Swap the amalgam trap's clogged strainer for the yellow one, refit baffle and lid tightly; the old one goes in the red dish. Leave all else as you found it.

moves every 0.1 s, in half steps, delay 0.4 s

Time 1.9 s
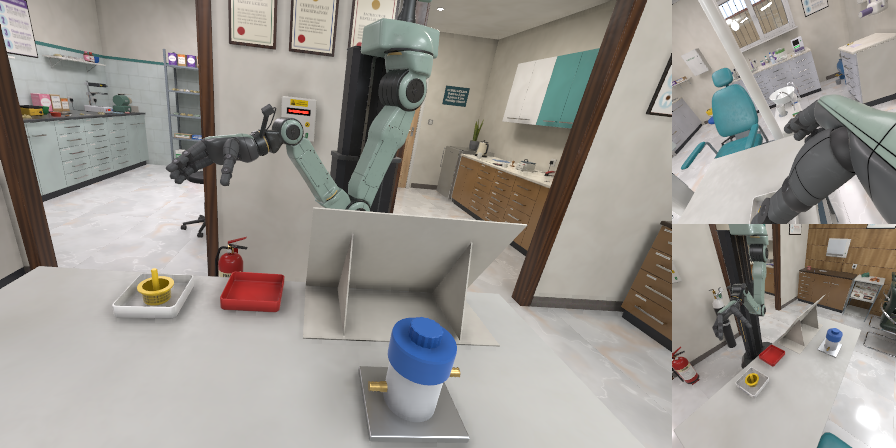C521 R422548430477553419403497525115t519487648i527625649m505626650r484626645e518584500

hold
B502500496
B506500485
B511500470
R500500500 B515499458
B518499450
R498500500 B519499448
B518499450
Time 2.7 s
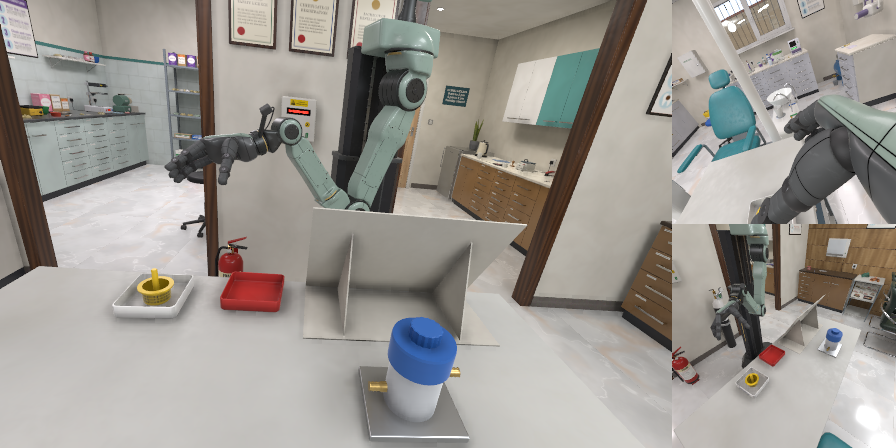C521 R420548432474553419404497528115t519487648i527625649m505626650r484626645e518584499

B516499457
B512499467
B507500481
R502500500
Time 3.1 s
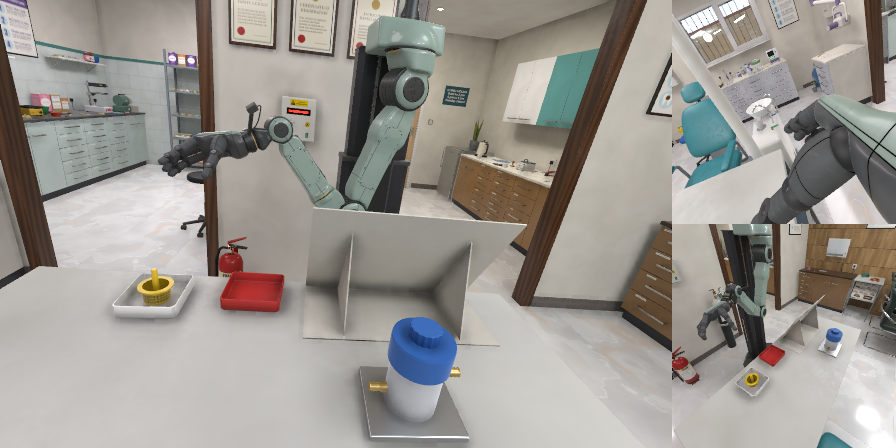C521 R407548444463554424410497543115t519487648i527625649m505626650r484626645e515584495

hold
hold
hold
hold
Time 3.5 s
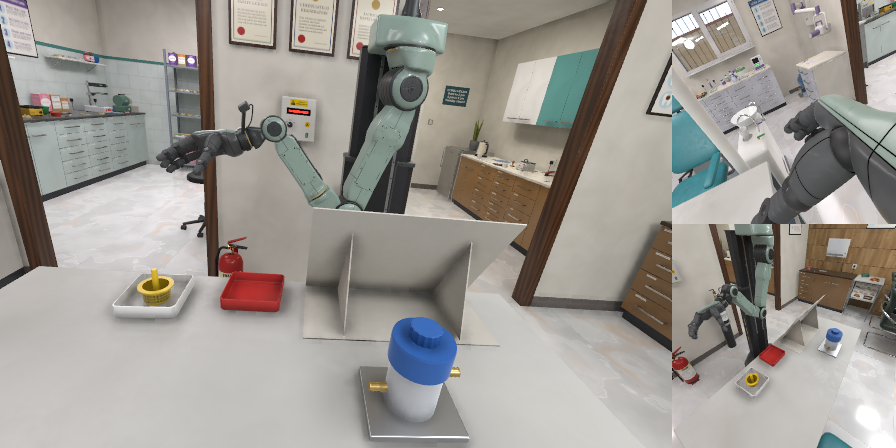C521 R401548451456554428413497550115t519487648i527625649m505626650r484626645e512584493

R500498500
R500490500e500490500
R500478500e500478500
R500468500e502468500
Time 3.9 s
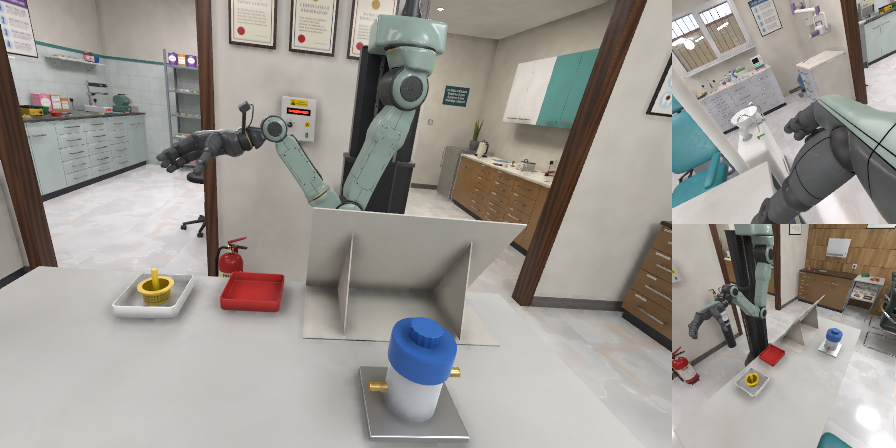C521 R402548451456554428413497550115t519487648i527625649m505626650r484626645e513584493

R500460500e498460500
R500450500e494456499
R500448502e493456497
R500454500e498458498
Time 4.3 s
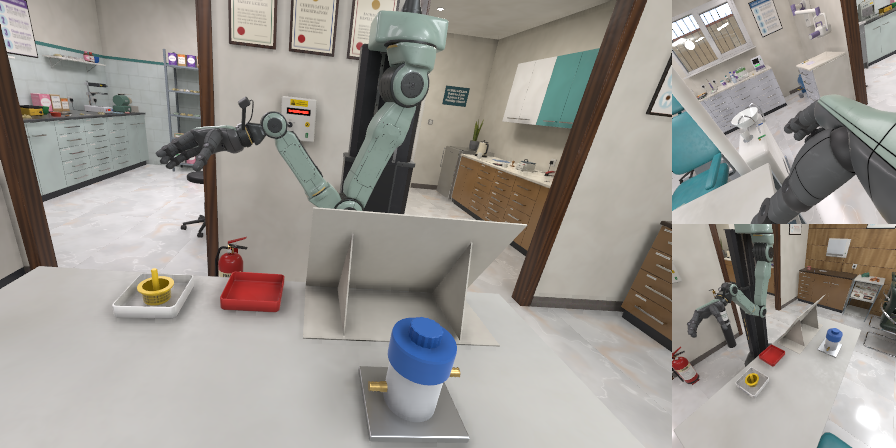C521 R402545451456553428413497550115t519487648i527625649m505626650r484626645e512582493

R500460500e500460500
R502460500e500460500
R502458500e500460500
R500460500e502460500
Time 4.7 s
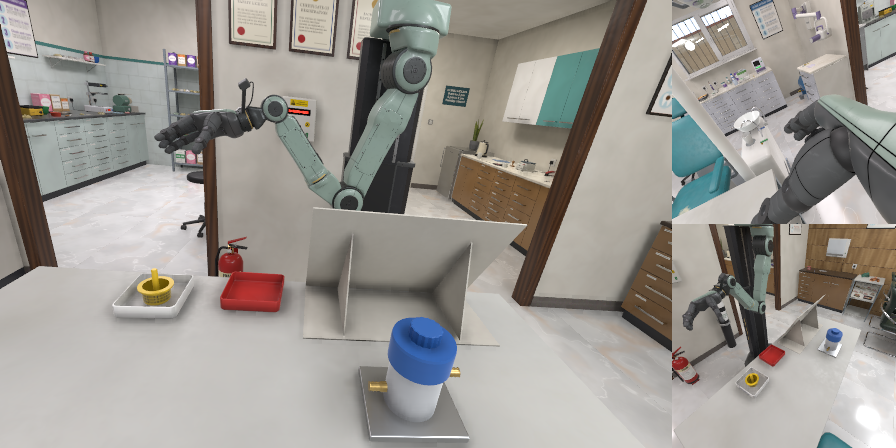C521 R402534451456554428413497550115t519487648i527625649m505626650r484626645e511572493

R500462500e502460500
R500462500e500460500
R500460500e500460500
R500460500e500460500
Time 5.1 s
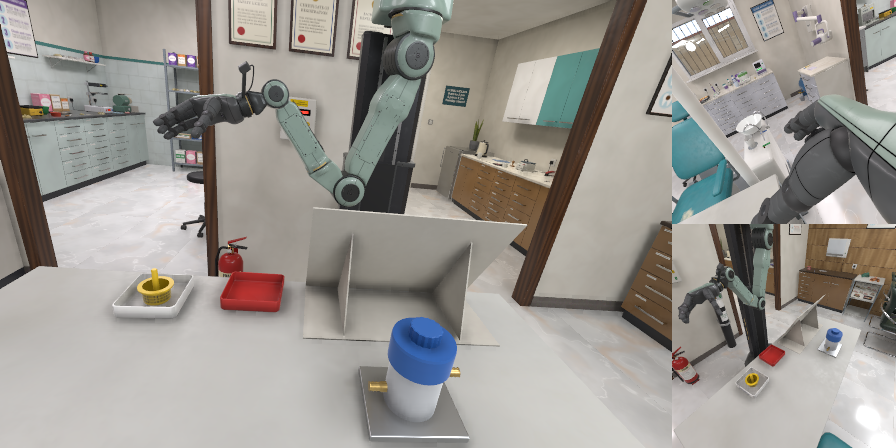C521 R402525451456554428413497550115t519487648i527625649m505626650r484626645e511563493

R500462500e502460500
R500458500e500460500
R500458500e500460500
R500460500e500460500
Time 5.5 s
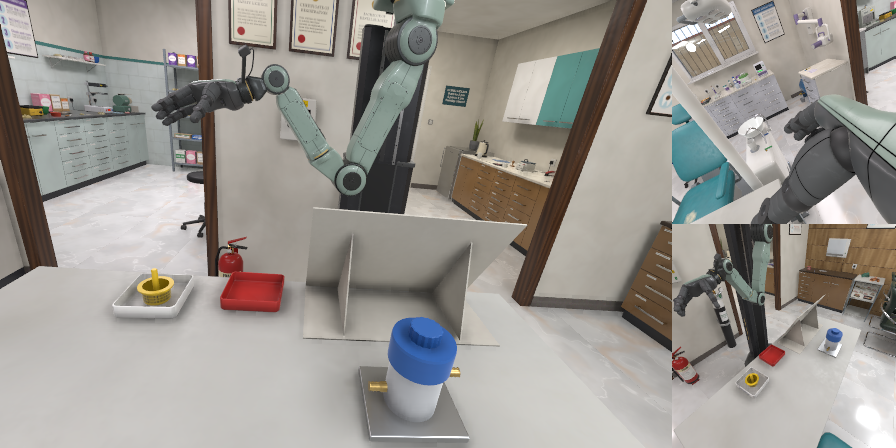C521 R402516451456554428413497550115t519487648i527625649m505626650r484626645e511554493

R500464500e504462501
R500470500e509462502
R502482500e509474502
hold
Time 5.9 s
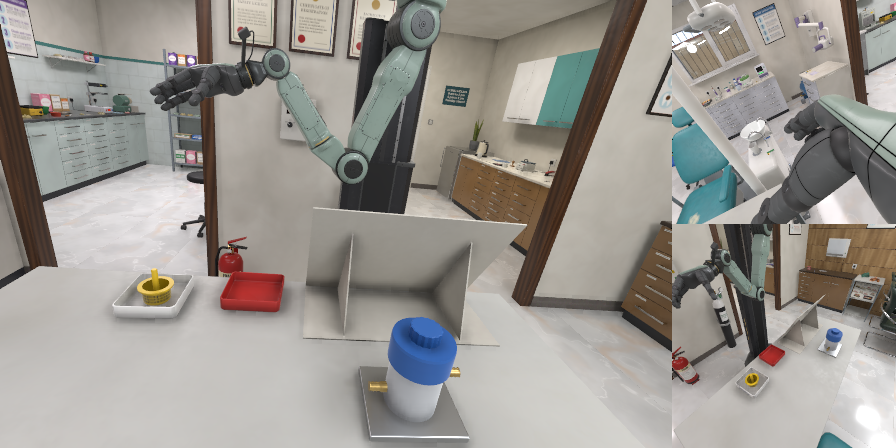C521 R402507451456554428413497550115t519487648i527625649m505626650r484626645e511545493

R500500500
hold
hold
hold
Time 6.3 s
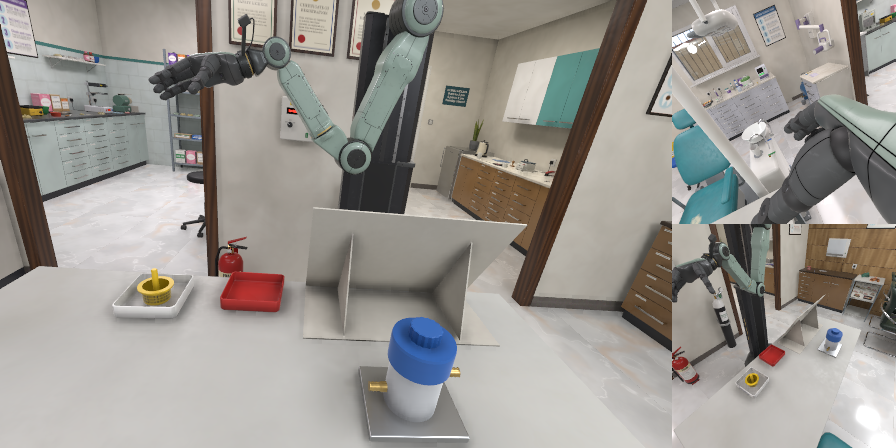C521 R402502451456554428413497550115t519487648i527625649m505626650r484626645e512538493

hold
Ri501500500r500497500
Ri502500500m501500500r500471500
Ri503500500m502500500r501436480
Rm503500500r502432450
Rr503457443
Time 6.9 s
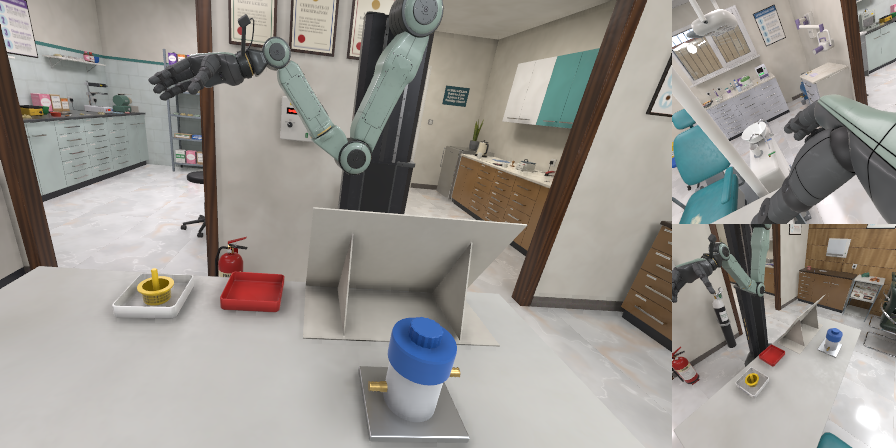C521 R402502451456554428413497550115t519487648i527625649m505626650r484626645e512538493

Rr502486460
hold
Rr500499493
R505498497t500502501i500495501m500498500r500501496
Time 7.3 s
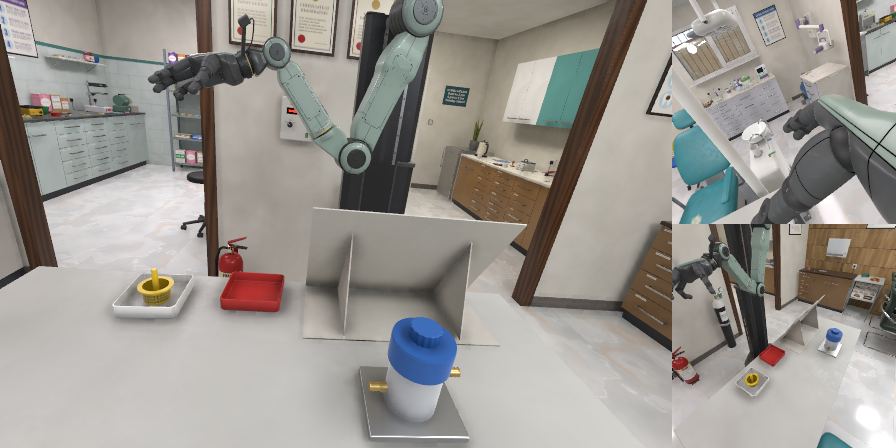C521 R402502451456554428413497550115t519487648i530625649m507626650r485561623e512538493

R520498479502500500500t500505501i500492501m500494500r500501497
R538496459505498497500t500508501i500490500m500491500
R556494438507496496500t500511501i500490500m500490500
R567492425507496496500t500510501i500490500m500490500
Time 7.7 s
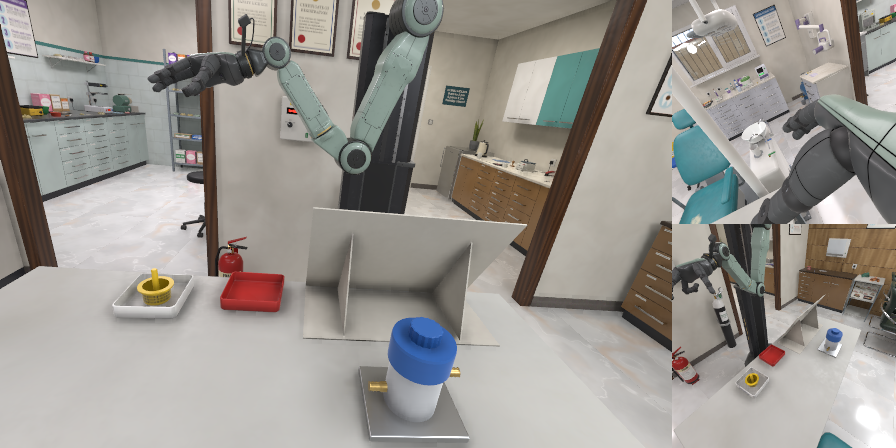C521 R402502451456554428413497550115t519487647i530625649m508626650r487547583e512538493

R572494422507496494500i500490500m500490500
R573496424509496494500t500504499i500496500m500489500
R573498426509496494500t500502498i500496500m500495500
R575502425509496494500t500506499i500496500m500495500
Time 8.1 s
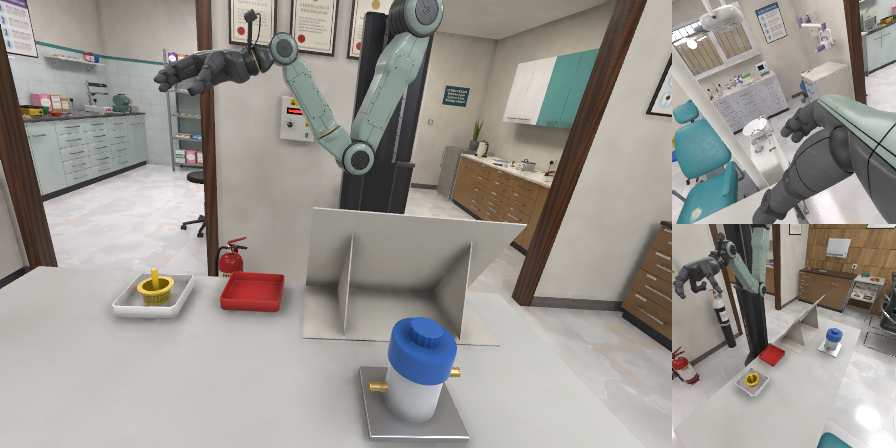C521 R409501443458556429413497549101t520494648i530613650m508617650r487548580e515538490

R577506425509496494500t500508499m500496500
R578510427509494494500t500503500m500496500r500500499
R578512429507494494500t500513500i500492500m500491499r500500497
R579516431509494494500t500502500i501500500m500499500r499500500
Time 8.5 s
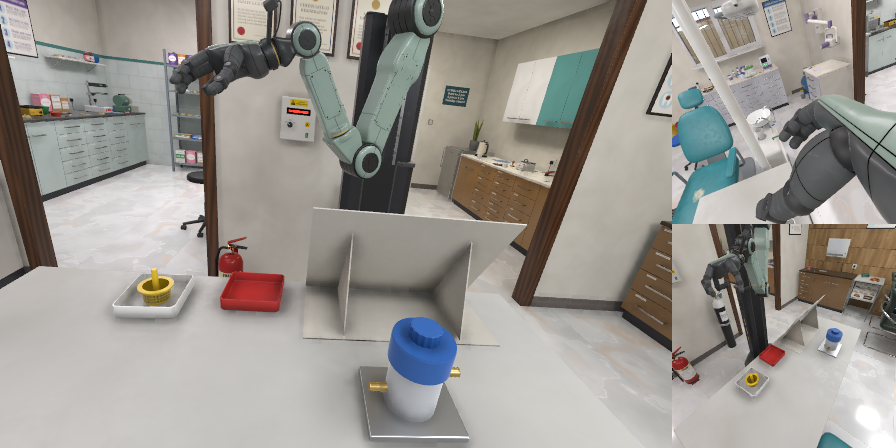C521 R426501426461562432412497547082t520503649i530605650m508604650r487548580e518538483

R579522435509496494500t500507500i500498500m500498500r499500500
R581524434509496494500t500496500i500504500m500504501r500500502
R582526436509494494500m500503500
R581530440507494494500
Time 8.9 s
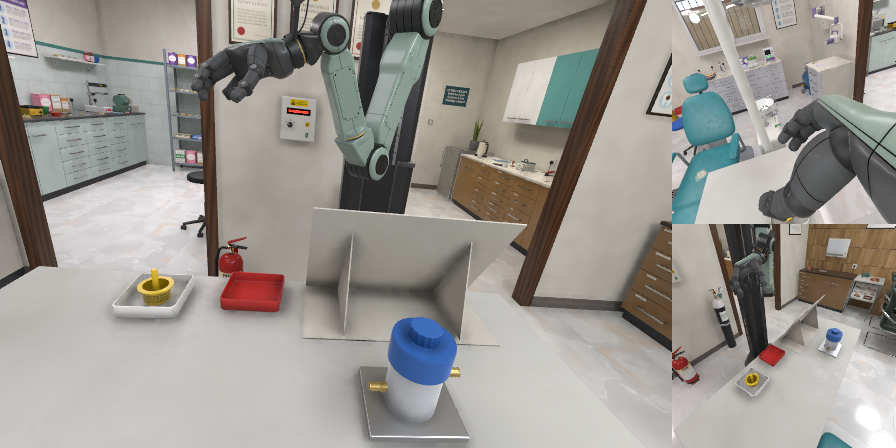C521 R443503410465568435411497545069t520511649i530599650m508599650r487548579e524538475

R581532442507496494500
R582534444509496494500
R582538444509496496500
R582540446507496496500
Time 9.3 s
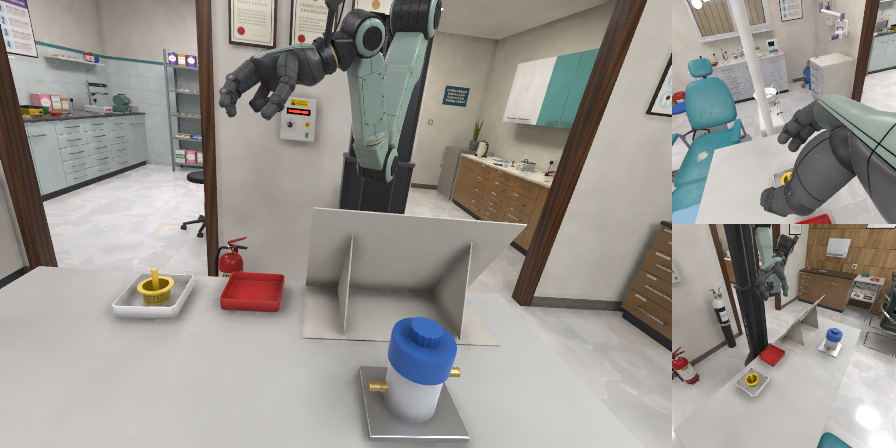C521 R462508396470574439409498542068t520513649i530600650m508600650r486548580e530537469

R583542448507496494500
R581544451509496494500
R580546455509496494500
R580550457507496494500
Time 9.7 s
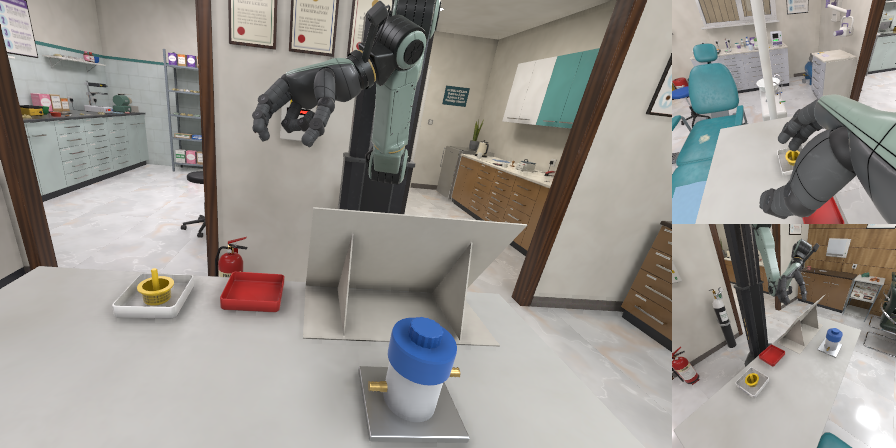C521 R480516384473578444409498540070t520512649i530601650m508601650r486548580e537537466

R580552457507496494500
R579554461507496494500
R580556463507496494500
R580558465507496494500
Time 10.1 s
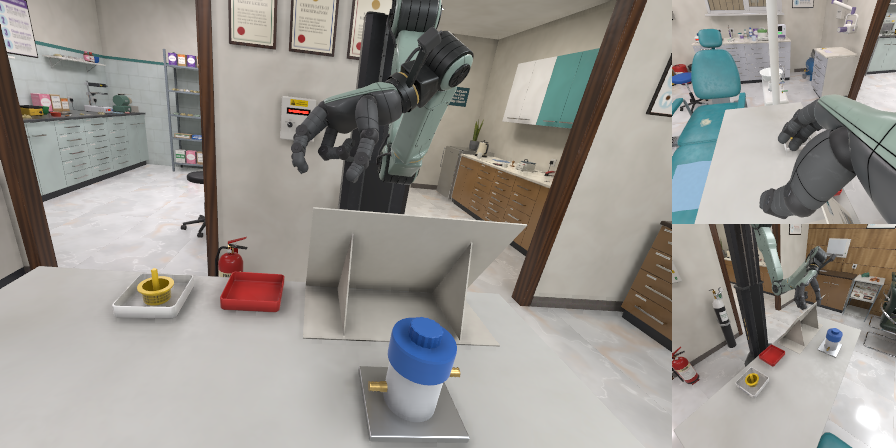C521 R499526373477582448408498539070t520512649i530601650m508601650r486548580e543535462

R578558466507496496500
R578558466507496496500
R577558468507496494500
R571552471505496495500
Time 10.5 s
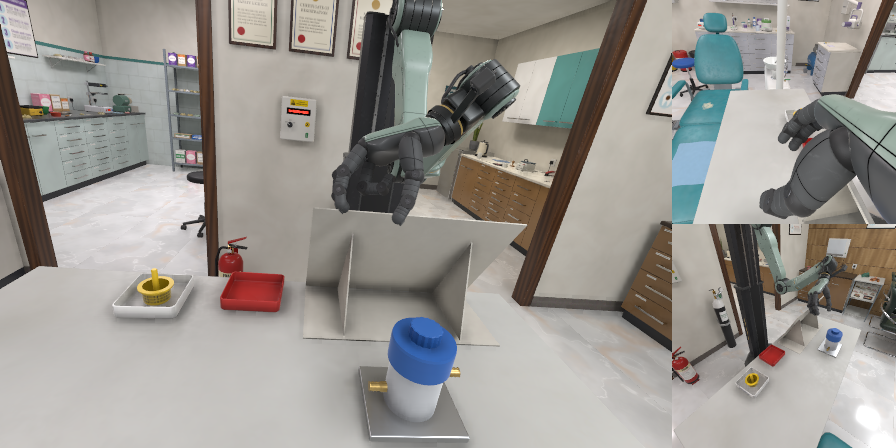C521 R517539364480586452407499537070t520512649i530601650m508601650r486548580e549534458

R554540477503498497500
R537528483503498497500
R519514492
hold
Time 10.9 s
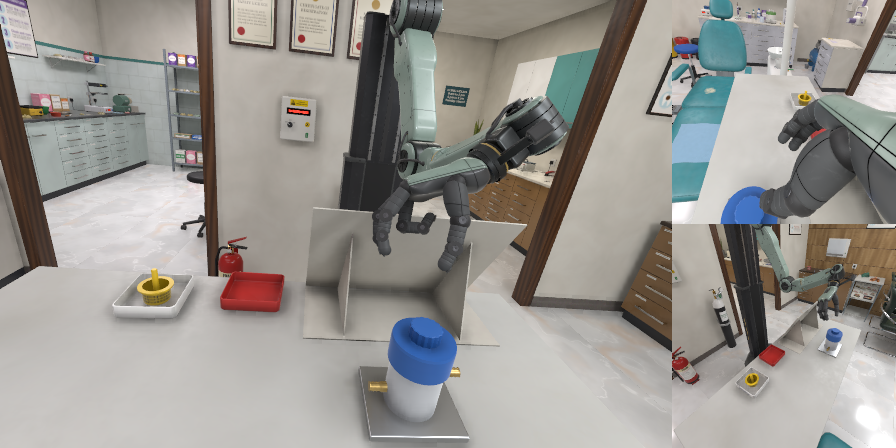C521 R534552357483589457406499535070t520512649i530601650m508601650r486548580e555531454

hold
hold
hold
R494512485511502495500
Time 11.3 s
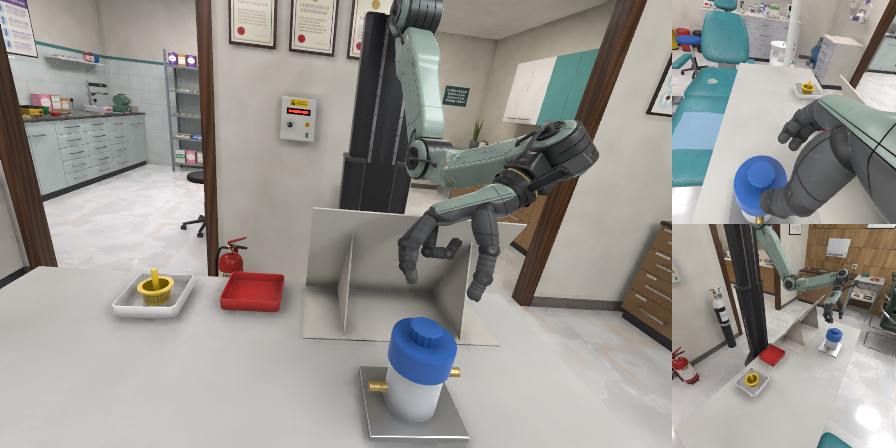C521 R544559353485590459406499534070t520512649i530601650m508601650r486548580e559529450

R487522472524504490500
R482526467532506487500
R481528470534506486500
R482520477534504486500
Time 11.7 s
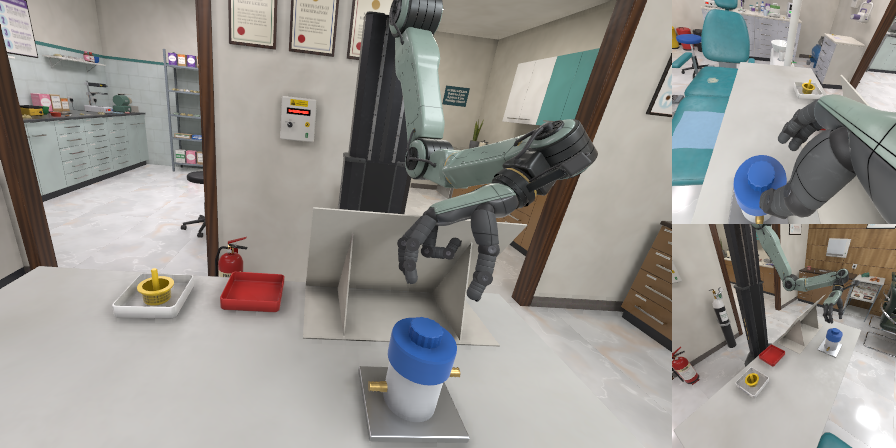C521 R543559353485590459406500533070t520512649i530601650m508601650r486548580e559529450

R488512484532502487500
R494514491524500488500
R497520497517500492500
R498514498
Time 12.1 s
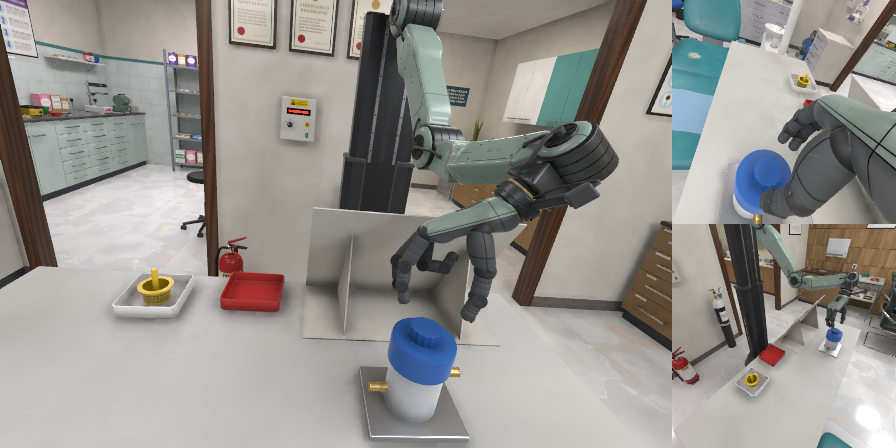C521 R540565347492598480407500537070t520512649i530601650m508601650r486548580e557518435

hold
hold
hold
R500504500500502500500t500502500i500499500m500498500
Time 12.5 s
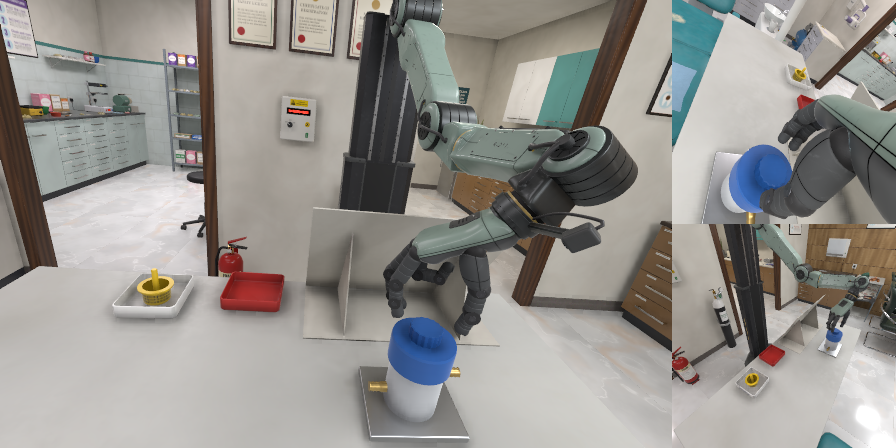C521 R539570346500600500408500538070t520512649i530601650m508601650r486548580e556507423

R502510500t500505500i500495500m500495500
R502514500500502500500
R500516500t500504500i500495500m500495500
R500514500500502500500t500504500i500495500m500495500
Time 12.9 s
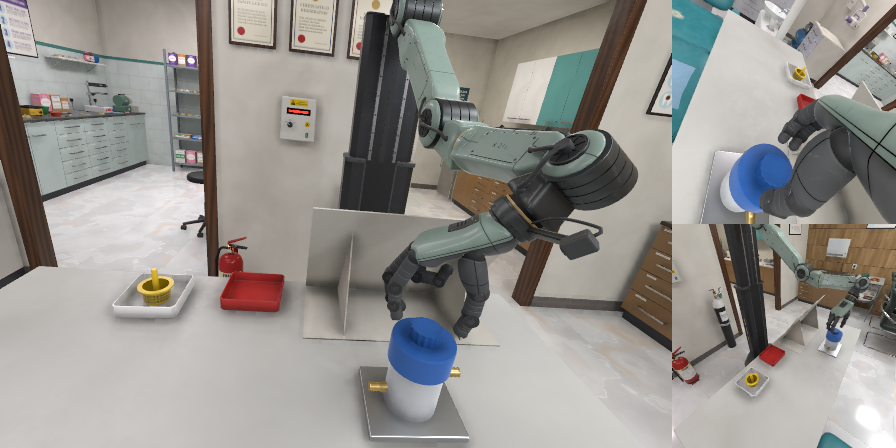C521 R539570346500600500408500538070t520512649i530601650m508601650r486548580e556507423

R500510500i500495500m500495500
Rt500504500i500495500m500495500
Rt500504500i500495500m500495500
R500500500t500504500i500495500m500495500
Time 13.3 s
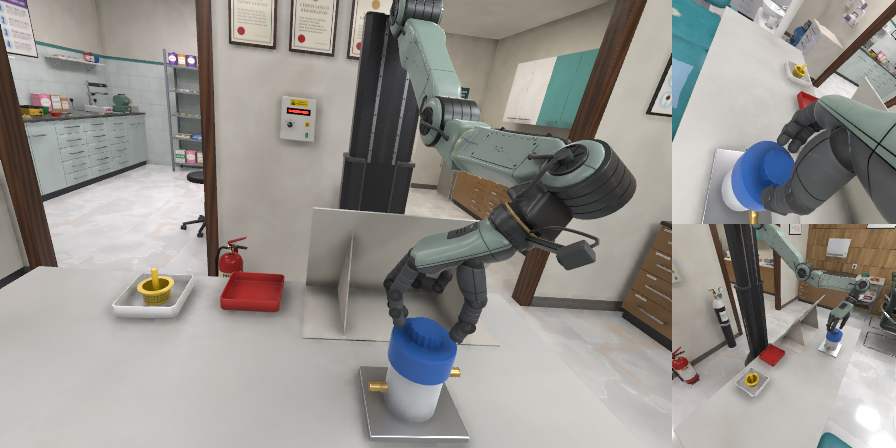C521 R539573346500600500408500540060t520516649i530596650m508596650r486548580e556505422

Rt499504500i500494500m500495500
Rt499505500i500494500m500495500
Rt500505500i500499500m500499500
Rt500506499i500496499m500497499r500500499
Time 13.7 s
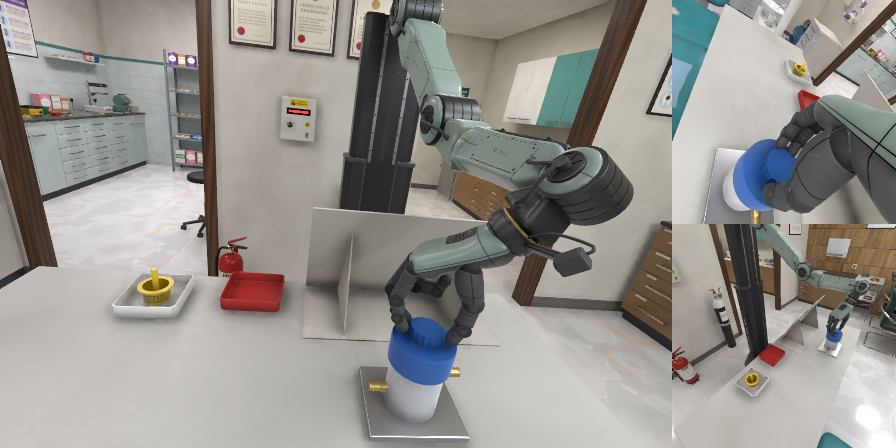C521 R539574346500600500409500540049t520521649i530589650m508589650r486548580e556505421

Rt502519496i499490498m500492497r500500497
Rt503530492i498484496m499486495r500500496
Rt503532490i498483495m499484494r500500496
R500498500500498500500t503533490i498481495m499483494r500500496
R500498500500490500500r500500497
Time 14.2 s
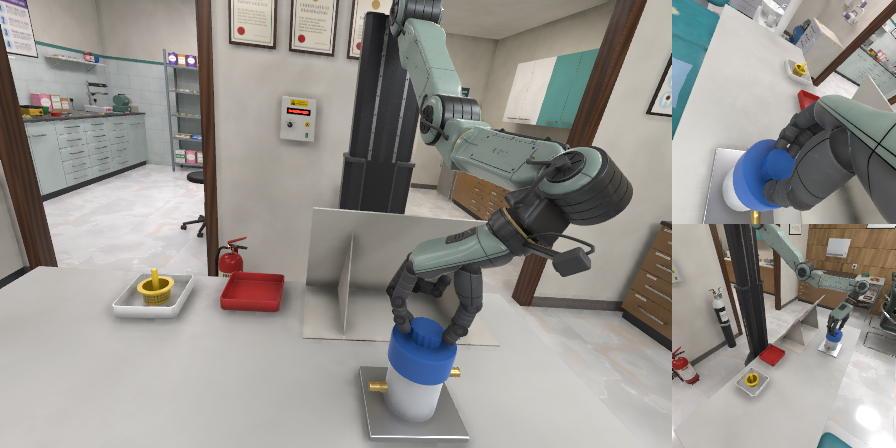C521 R539574346500600500409500540042t519524649i531585650m508585650r486548580e556505421

R500498500500480500500r500501497
R500498500498470500500m500484495r500501497
R500498498498458500500
R500498498500444500500t498533490m500486495r500501497
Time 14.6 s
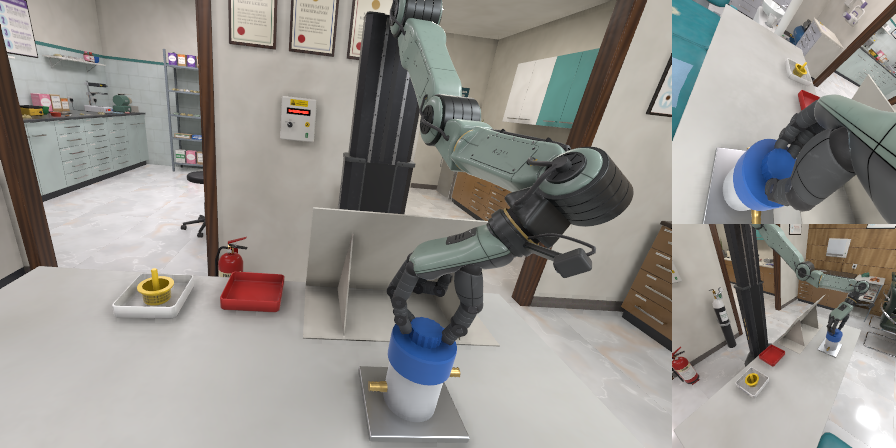C521 R539574346500600500408500540039t519526648i531584650m508584649r486548575e556505422

R501498496500432500500
R501498496498424500500t496533490i499480495r500501497
R502498498498420500500
R500498500498422500500
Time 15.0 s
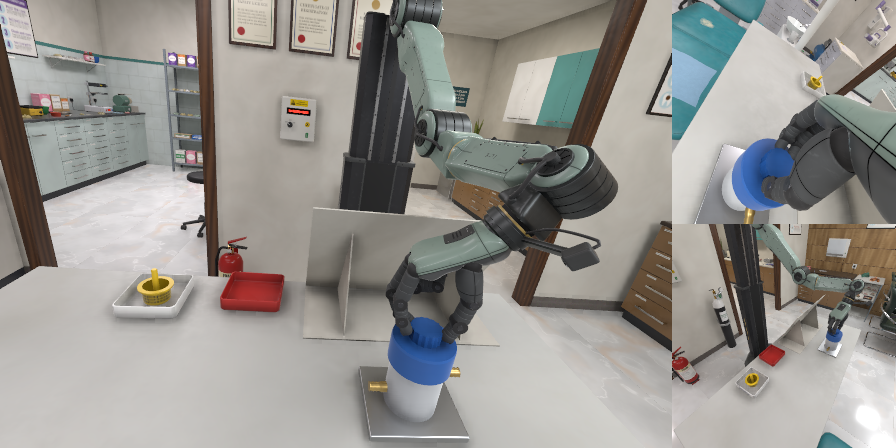C521 R539574346500600500402500519038t524526649i530585650m507582649r486549571e556513429

R500498500498426500500
R500498500500428498500
R500498500500430498500
R500498500498434500500
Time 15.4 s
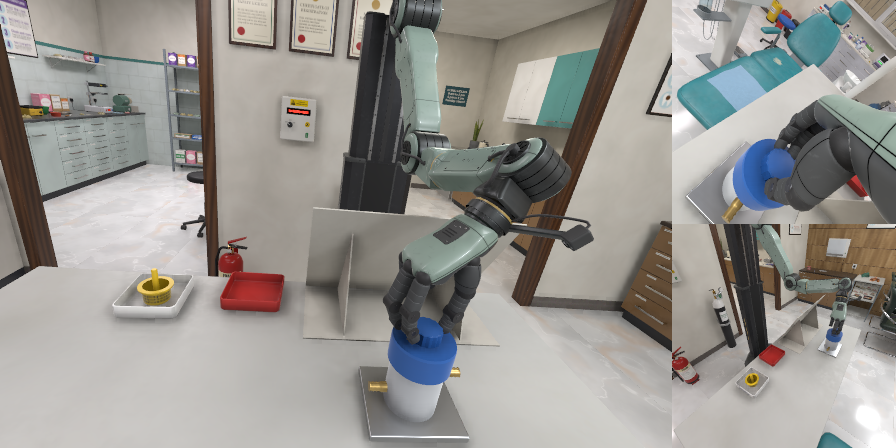C521 R539574346500600501407500464039t520526649i531584650m507584650r486551568e552526445

R500498502498436500500
R500498502500436498500
R500498500500438498500
R500498500500438500500
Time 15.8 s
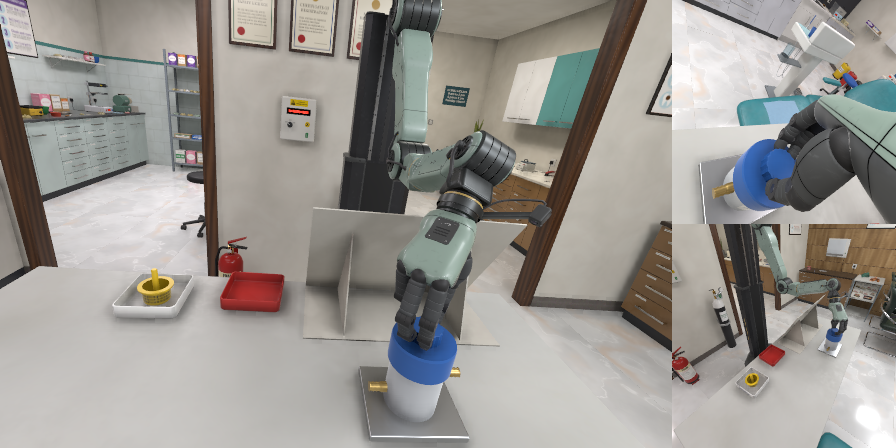C521 R539574346500600501440501420039t519526649i531584650m507584650r486551567e547533456

R500498502500438500500
R500498500500438498500
R500498500502438498500
R500498502502436500500
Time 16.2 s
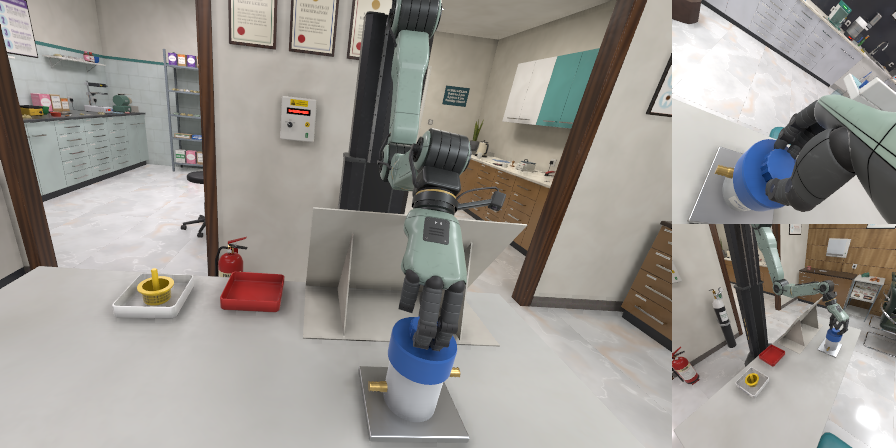C521 R539574346500600500485500401039t518526649i531584650m507584650r486551567e542535460

R500500502500434500500
R500500500500432500500t504533490i497482495m500484494r500501500
R500498500502430500500
R500498500502426500500
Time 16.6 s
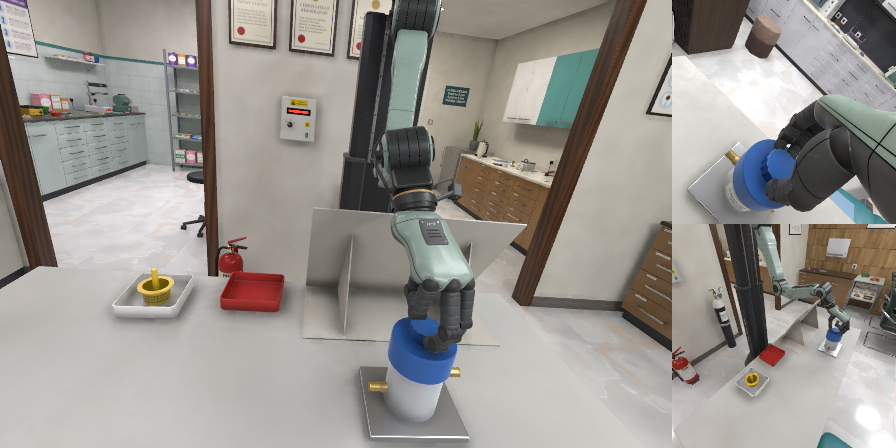C521 R539574346500600500533500406039t518526649i531584650m507584650r486551567e537533456

R500498500502426500500
R500498502500432500500
R500498502500438500500
R500498502502442500500
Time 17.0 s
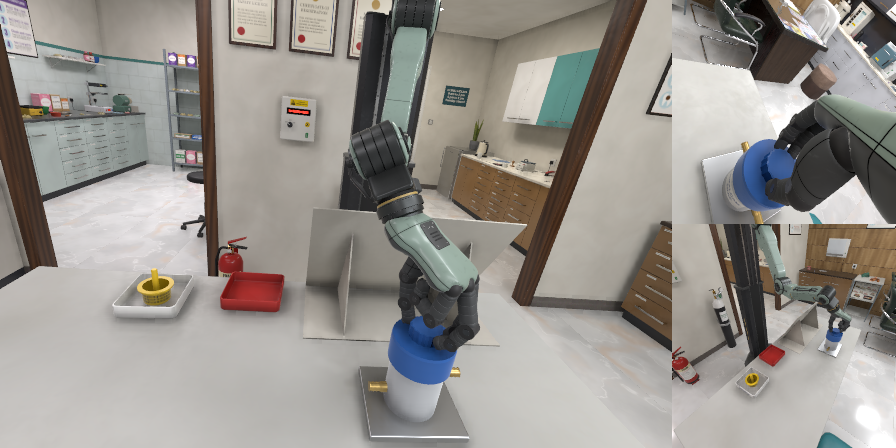C521 R539574346499600500576500435039t519526649i530584650m508584650r486551567e531526445

R500500500502452500500
R500500500500460500500
R500498502500464502500t502530492i498483496m500487496
R500498502500468502500t501526493i499485496m500488496
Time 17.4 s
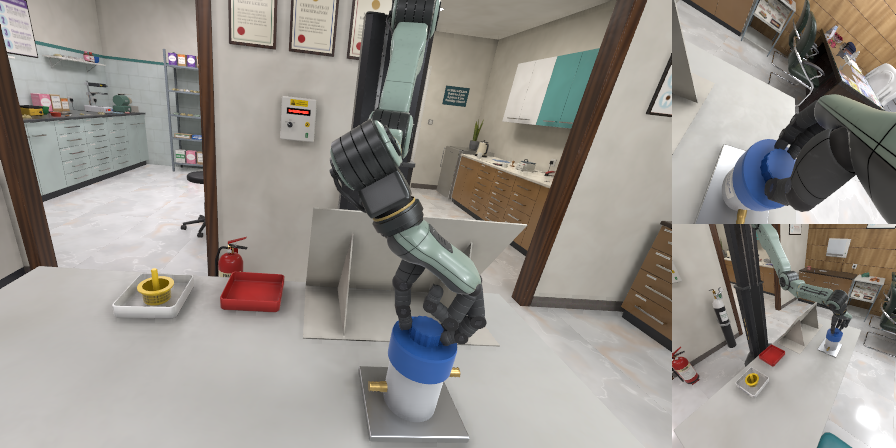C521 R539574346500600499598500483039t520526649i530584650m508583650r486552567e527513430

R500500500500482500500t502529492i499484496m500487496
R500498500500494500500t502532491i498482495m500485495
Rt501525494i498486497m500489497
Ri498486496
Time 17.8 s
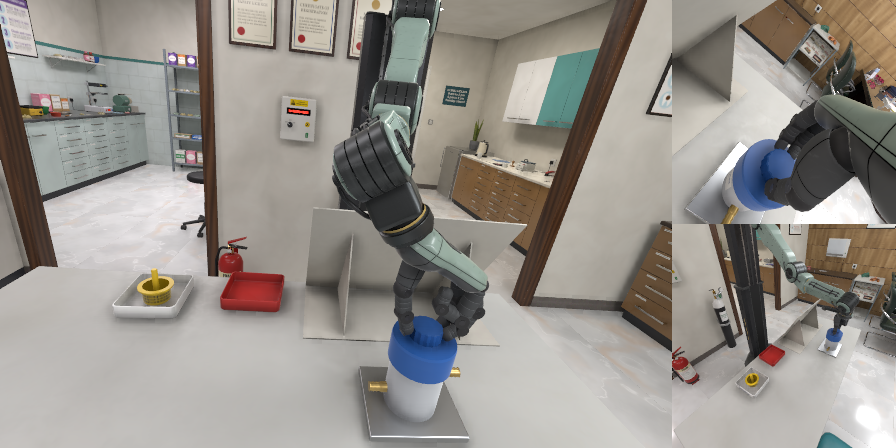C521 R539574346500600500599500516039t520526649i530584650m508583650r486552567e527500418

Rt501519496i499489498m500491498
R500500500500502500500t500506499i500497499m500497499
Rt500500499i500501500m500500499
R500500500500504500500t500500499m500501500
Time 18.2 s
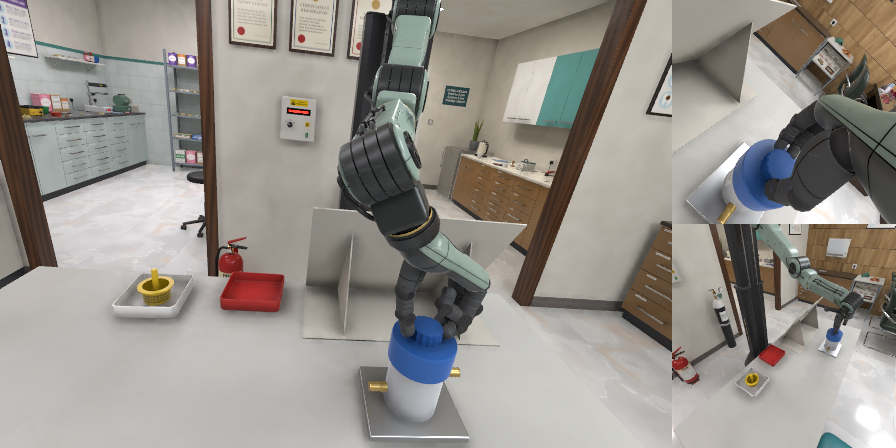C521 R539574346500600500597500525039t519525649i531584650m508584650r486552567e527495415

R500500500500506500500t501500500i500501500m500501500
R500500500500508500500i500501500m500501500
R500500500500514500500t500498500i500503500m500503500
R500500500500528500500t500495500i500507500m500507500r500498504
R500500500500540500500t500495500m500506500r500497507
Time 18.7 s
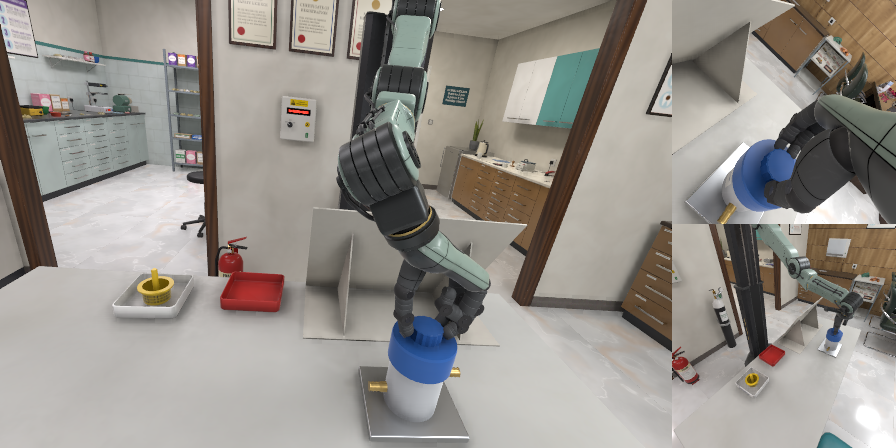C521 R539574346500600500597500523043t519523648i531585650m508585650r486552567e527495415

R498500502500544500500t500498500r500497508
R500500502500550500500t500501500i500501500r500499507
R500502500500558500500r500500505
R500502500498562500500
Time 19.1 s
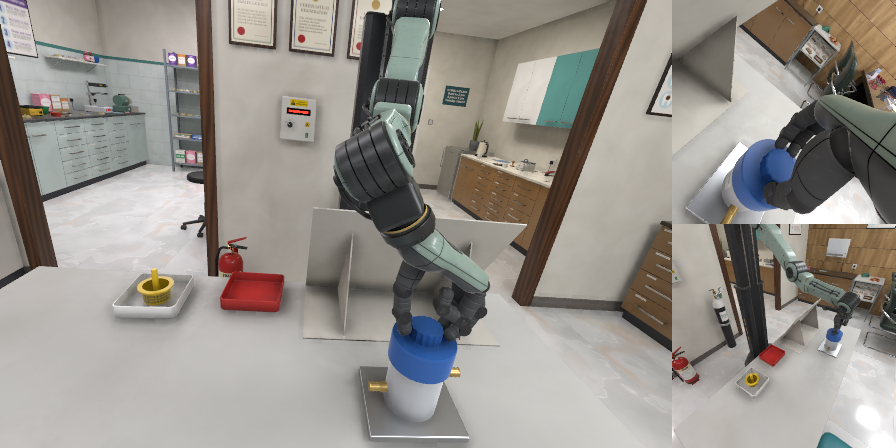C521 R539574346500600500600500510049t519521648i531589650m508589650r486551568e527502420

R500500500498566500500r500500502
R502500502500570500500
R502502502500572500500
R502502500498570500500
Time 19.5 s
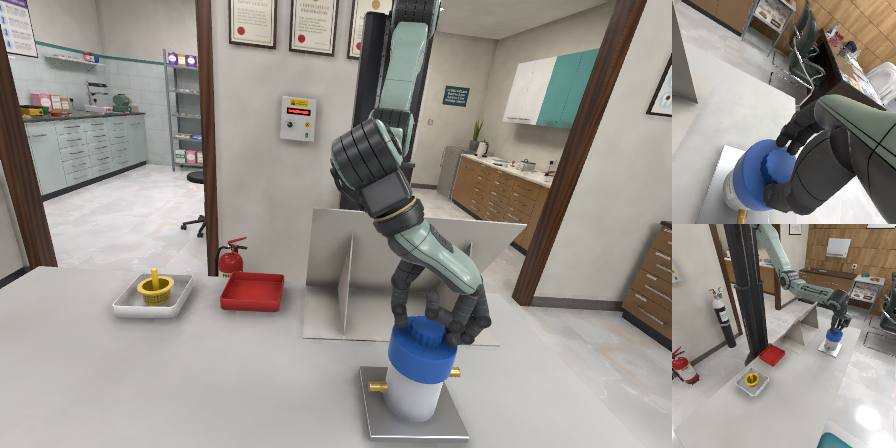C521 R539574346500600501596501471054t519520649i531593650m508592650r486548578e528516433

R500500500498568500500
R500500500498566500500
R500502500498564502500
R502502500500564502500
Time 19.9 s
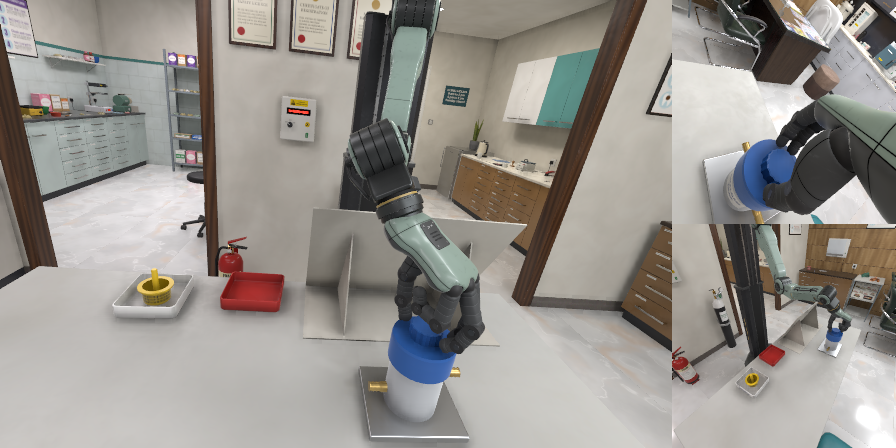C521 R539574346500600501567501426054t519520649i531593650m508592650r486548580e533528448

R502500500500562502500
R500500498500562502500
R500502498500562502500
R500502500500562502500
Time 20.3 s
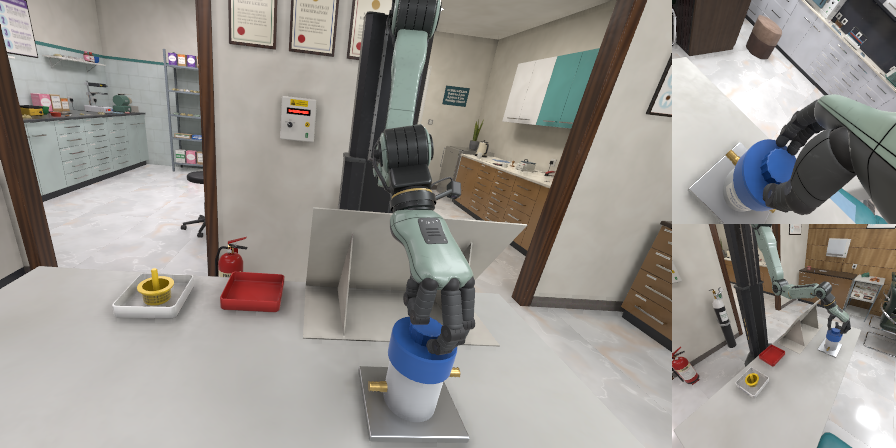C521 R539574346501600500522500402054t519520649i531593650m508592650r486548580e538533458

R500502500500564502500
R502502500500566502500
R502500500502566502500
R502500498502568502500
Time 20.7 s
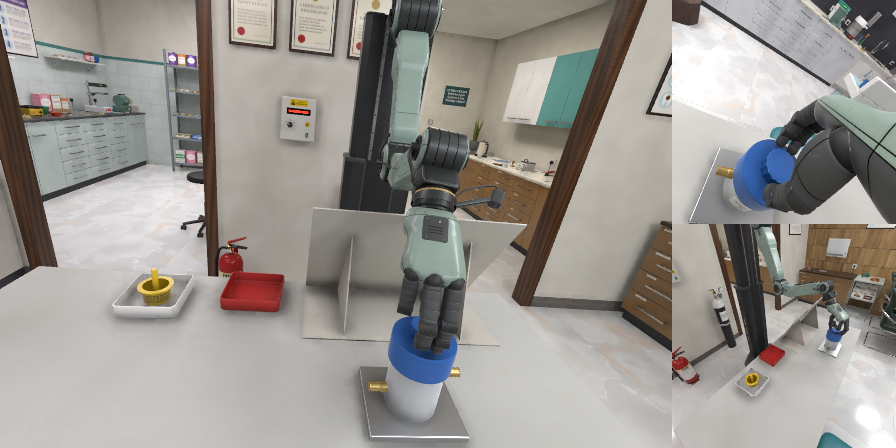C521 R539573346501600500474500404054t519520649i531593650m508592650r486548580e543535460

R502502498502572502500
R500500500502576502500
R500500500502576502500
R502498500502570502500
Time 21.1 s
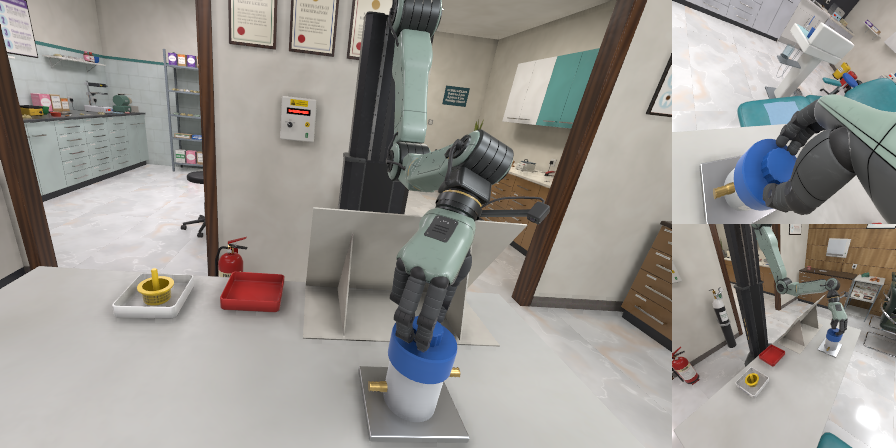C521 R539574346501600499430501429054t519520649i531593650m508592650r486548580e548532455

R502498500504544501500
R500498500
R498498500502502502500
hold
